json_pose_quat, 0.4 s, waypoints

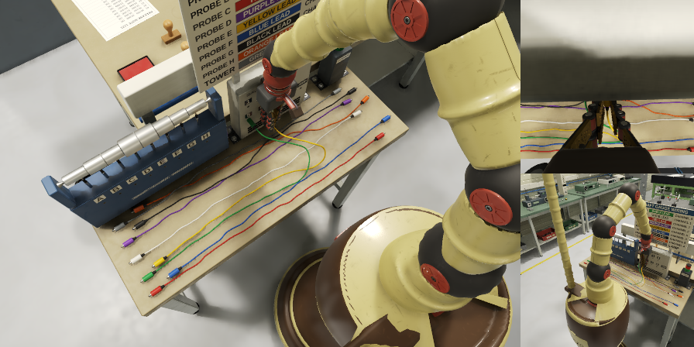R 560 -11 108, 6 0 -100, 2 -100 0, 12. Camera 146 345 986, 32 -25 -92, -58 -81 2
{"arm": {"position": [0.560, -0.011, 0.108], "rotation": [0.001, 0.999, 0.009, 0.031], "gripper": 0.012}}

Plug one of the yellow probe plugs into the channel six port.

{"arm": {"position": [0.561, -0.011, 0.108], "gripper": 0.000}}
